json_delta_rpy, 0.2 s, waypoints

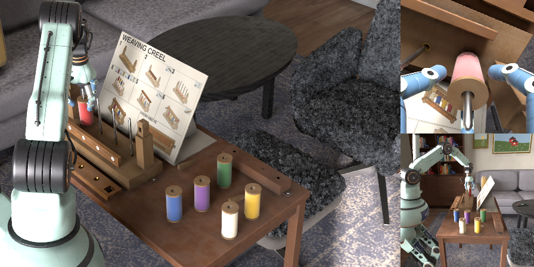R 375 475 125, 0 0 -100, 16 99 0, 58, tips 0 -37 146, 32 19 146, -32 19 146. Base. Camera -518 -1058 1229, 55 60 -58, 74 -68 0

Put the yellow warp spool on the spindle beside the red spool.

{"arm": {"position": {"x": 7.4, "y": -6.8, "z": 70.0}, "rotation": {"roll": -0.3, "pitch": -0.1, "yaw": -0.5}, "thumb": {"thumb_x": 0.0, "thumb_y": 0.1, "thumb_z": 0.8}, "index": {"index_x": 0.1, "index_y": 0.2, "index_z": -0.1}, "middle": {"middle_x": -0.1, "middle_y": 0.2, "middle_z": -0.1}}, "base": {"forward": 0.0, "left": -0.1, "turn_left": 0.0}}
